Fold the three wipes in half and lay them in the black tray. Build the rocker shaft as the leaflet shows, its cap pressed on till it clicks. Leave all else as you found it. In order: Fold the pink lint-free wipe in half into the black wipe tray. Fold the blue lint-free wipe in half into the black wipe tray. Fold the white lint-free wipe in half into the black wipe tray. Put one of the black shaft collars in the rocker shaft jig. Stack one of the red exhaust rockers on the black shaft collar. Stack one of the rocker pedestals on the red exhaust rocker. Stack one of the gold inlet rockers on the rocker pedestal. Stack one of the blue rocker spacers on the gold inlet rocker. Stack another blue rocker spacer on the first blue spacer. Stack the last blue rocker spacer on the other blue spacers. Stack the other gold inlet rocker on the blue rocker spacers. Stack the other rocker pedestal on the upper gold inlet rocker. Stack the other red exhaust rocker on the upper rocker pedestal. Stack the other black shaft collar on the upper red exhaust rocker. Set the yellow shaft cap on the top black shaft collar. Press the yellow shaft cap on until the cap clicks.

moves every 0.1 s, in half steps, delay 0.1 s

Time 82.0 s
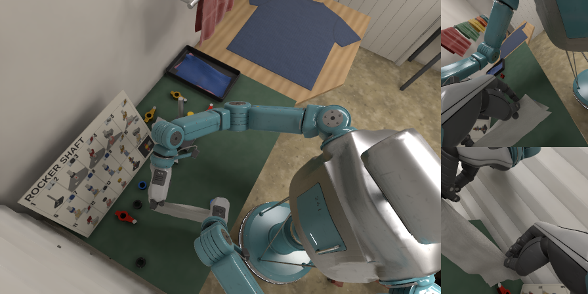C563 R480708300491596475483474405000t515531624i521545624m504545625e539694373 L523709291495600501482500402000t517447619i520434624m505463620e563671215

hold
hold
hold
hold
hold
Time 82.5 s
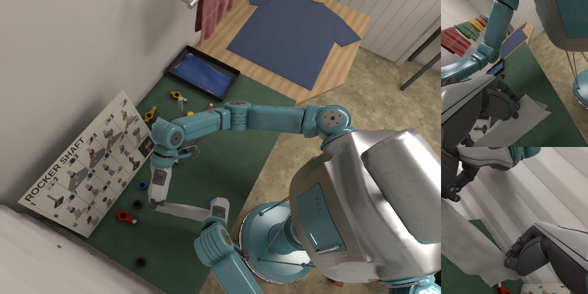C563 R480708300491596475483474405000t515531624i521545624m504545625e539694373 L523709291495600501482500402000t517447619i520434624m505463620e563671215

hold
hold
hold
hold
hold
hold
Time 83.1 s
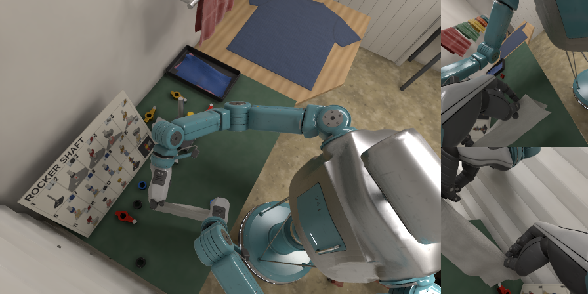C563 R480708300491596475483474405000t515531624i521545624m504545625e539694373 L523709291495600501482500402000t517447619i520434624m505463620e563671215

B499499500
B496496496
B490489489
B482481481
B474474475
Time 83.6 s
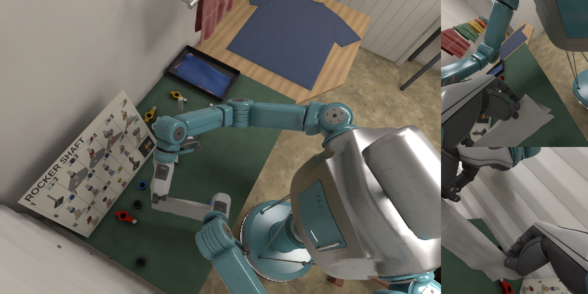C563 R481708306490597476481474405000t515531624i521545624m504545625e541694377 L524709297495600501480500402000t517447619i520434624m505463620e563671219

B468468469
B463463463
B458458458
B454455455
B453454454
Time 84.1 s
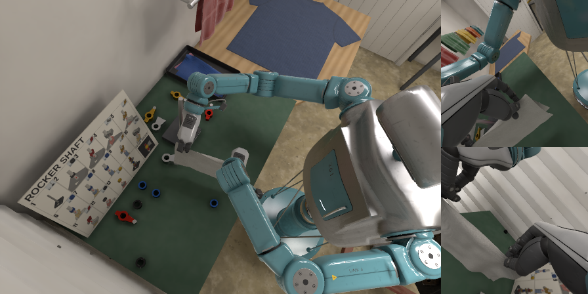C563 R499708351487597477468474409000t515531624i521545624m504545625e565694410 L540709336495600502466500406000t517447619i520434624m505463620e568671250

B453454453
B453455454
B455457456
B459460459
B464464464
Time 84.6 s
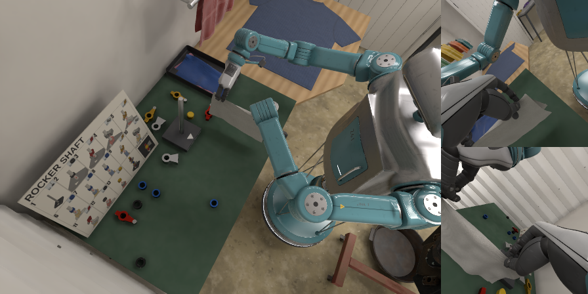C563 R530708404483596480453474416000t515531624i521545624m504545625e606694450 L568709382496600502451500413000t517447619i520434624m505463620e580671292

B469469469
B476475475
B483482482
B490490490
hold
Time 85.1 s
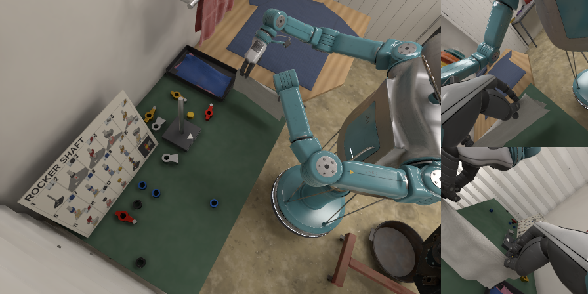C563 R552708431481596481445474421000t515531624i521545624m504545625e634695472 L587709405496600502442499418000t517447619i520434624m505463620e592671318

hold
hold
hold
hold
hold
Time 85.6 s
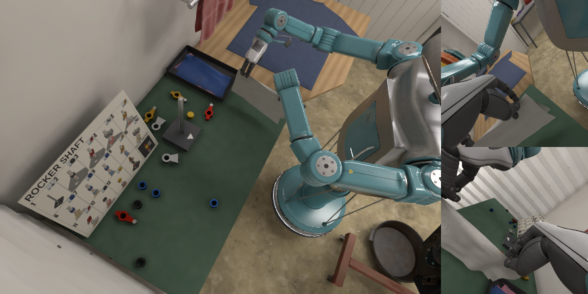C563 R552708431481596482445474421000t515531624i521545624m504545625e636694473 L587709405496600503442500418000t517447619i520434624m505463620e592671318

hold
hold
hold
hold
hold
